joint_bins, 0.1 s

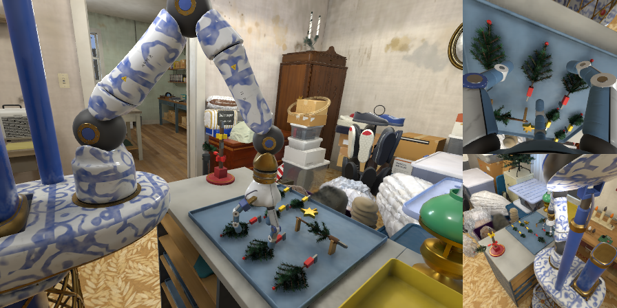R joints 34 33 -4 118 4 29 -120, 382 -246 82, 0 0 -100, 19 98 0, 95, tips 0 -56 147, 48 28 147, -48 27 146. Torso joints 578. Base. Camera 1 -619 456, 56 77 -29, 81 -58 5

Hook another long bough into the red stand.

128 129 128 128 128 127 128 171 128 128 128 128 128 128 128 128 128 128 128 128 128
